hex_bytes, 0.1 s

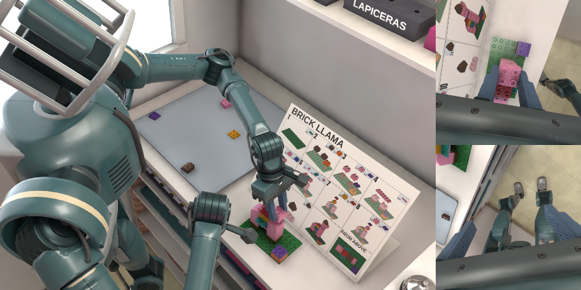R -29 905 586, -6 96 26, -8 26 -96, 110. L 149 987 735, 18 97 -18, -74 1 -67, 30. Base. Camera 1120, -1 71 71, 100 1 0

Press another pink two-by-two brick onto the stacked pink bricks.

800800800800800800000801802806800800800FFF800800800
